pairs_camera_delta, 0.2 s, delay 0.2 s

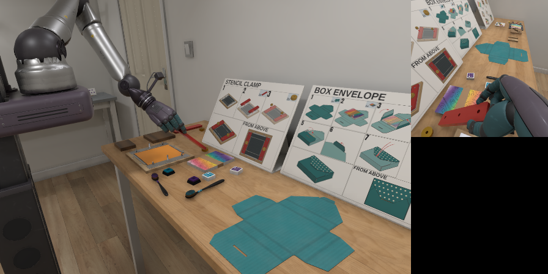R -89 -27 1004, 51 67 54, 55 23 -80, 19, tips 16 22 125, 16 68 125, 6 45 63, -10 43 56, -22 42 51. Base. Camera 419, -8 -94 -32

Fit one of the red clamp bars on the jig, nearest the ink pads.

position x=+0 y=+0 z=+0 rotation rx=+0.1 ry=+0.0 rz=+0.0 grip=-15 thumb thumb_x=+2 thumb_y=+16 thumb_z=-3 index index_x=+2 index_y=-14 index_z=-3 middle middle_x=+0 middle_y=+0 middle_z=+0 ring ring_x=+0 ring_y=+0 ring_z=+0 little little_x=+0 little_y=+0 little_z=+0 | base forward=+6 left=+45 turn_left=+0.0
